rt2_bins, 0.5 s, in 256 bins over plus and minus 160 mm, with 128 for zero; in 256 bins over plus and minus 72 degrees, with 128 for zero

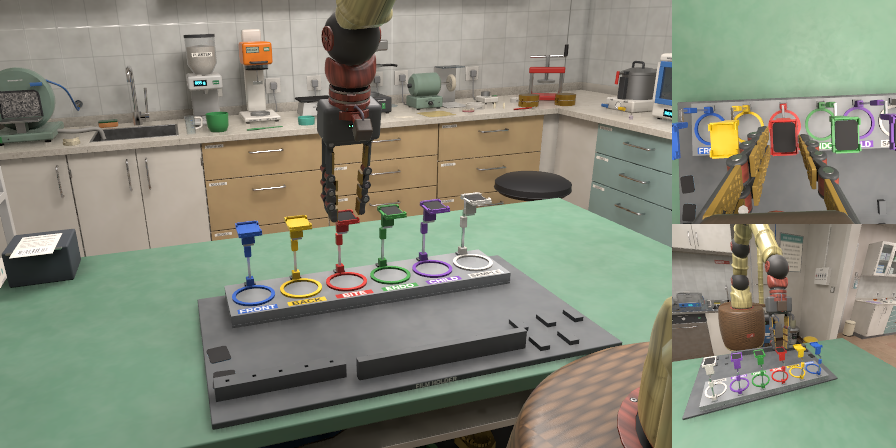R 711 -40 186, 20 -5 -98, -20 -98 1, 38. Base. Camera -114 394 483, 84 -42 -34, -46 -89 -3

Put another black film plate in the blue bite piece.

0 119 155 147 129 133 110 212 128 128 128
